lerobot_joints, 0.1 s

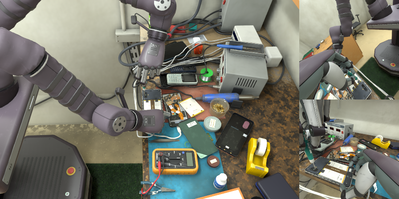R joints -42 49 -32 116 -33 -27 65, 637 15 795, 5 50 -87, 100 0 6, 39, tips 15 4 134, 15 82 135, 7 35 80, -9 32 70, -22 32 62. L joints 1 46 16 65 7 82 -93, 613 114 900, -9 0 -100, 30 95 -3, 3, tips 15 -33 139, 24 -49 140, 7 -54 141, -9 -29 61, -22 -33 54. Torso joints 422. Camera 605 -506 1549, 3 63 -78, 100 -4 1
{"right_j1.pos": -41.7, "right_j2.pos": 48.8, "right_j3.pos": -32.3, "right_j4.pos": 116.4, "right_j5.pos": -32.8, "right_j6.pos": -26.5, "right_j7.pos": 65.0, "right_grip.pos": 34, "right_thumb_x.pos": 15.4, "right_thumb_y.pos": 4.3, "right_thumb_z.pos": 133.8, "right_index_x.pos": 15.4, "right_index_y.pos": 81.9, "right_index_z.pos": 134.5, "right_middle_x.pos": 6.8, "right_middle_y.pos": 34.7, "right_middle_z.pos": 79.9, "right_ring_x.pos": -8.9, "right_ring_y.pos": 32.1, "right_ring_z.pos": 70.0, "right_little_x.pos": -22.4, "right_little_y.pos": 32.0, "right_little_z.pos": 62.0, "left_j1.pos": 1.2, "left_j2.pos": 45.8, "left_j3.pos": 16.4, "left_j4.pos": 65.1, "left_j5.pos": 7.1, "left_j6.pos": 81.9, "left_j7.pos": -93.3, "left_grip.pos": 3, "left_thumb_x.pos": 15.3, "left_thumb_y.pos": -33.1, "left_thumb_z.pos": 139.0, "left_index_x.pos": 23.7, "left_index_y.pos": -49.1, "left_index_z.pos": 139.8, "left_middle_x.pos": 6.6, "left_middle_y.pos": -53.5, "left_middle_z.pos": 140.7, "left_ring_x.pos": -8.8, "left_ring_y.pos": -29.1, "left_ring_z.pos": 61.4, "left_little_x.pos": -22.0, "left_little_y.pos": -33.4, "left_little_z.pos": 54.1, "t1.pos": 422.4}

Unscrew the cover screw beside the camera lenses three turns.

{"right_j1.pos": -41.7, "right_j2.pos": 48.9, "right_j3.pos": -32.3, "right_j4.pos": 116.4, "right_j5.pos": -32.6, "right_j6.pos": -26.7, "right_j7.pos": 64.9, "right_grip.pos": 32, "right_thumb_x.pos": 13.9, "right_thumb_y.pos": 5.6, "right_thumb_z.pos": 133.3, "right_index_x.pos": 14.4, "right_index_y.pos": 78.9, "right_index_z.pos": 134.5, "right_middle_x.pos": 6.9, "right_middle_y.pos": 34.7, "right_middle_z.pos": 80.0, "right_ring_x.pos": -8.9, "right_ring_y.pos": 32.2, "right_ring_z.pos": 69.4, "right_little_x.pos": -22.4, "right_little_y.pos": 32.1, "right_little_z.pos": 61.8, "left_j1.pos": -1.6, "left_j2.pos": 56.7, "left_j3.pos": 21.3, "left_j4.pos": 50.6, "left_j5.pos": -3.1, "left_j6.pos": 102.6, "left_j7.pos": -109.9, "left_grip.pos": 0, "left_thumb_x.pos": 16.0, "left_thumb_y.pos": -40.7, "left_thumb_z.pos": 137.0, "left_index_x.pos": 22.5, "left_index_y.pos": -46.3, "left_index_z.pos": 138.5, "left_middle_x.pos": 6.1, "left_middle_y.pos": -47.6, "left_middle_z.pos": 138.0, "left_ring_x.pos": -8.8, "left_ring_y.pos": -29.0, "left_ring_z.pos": 61.4, "left_little_x.pos": -22.0, "left_little_y.pos": -33.2, "left_little_z.pos": 54.6, "t1.pos": 422.3}
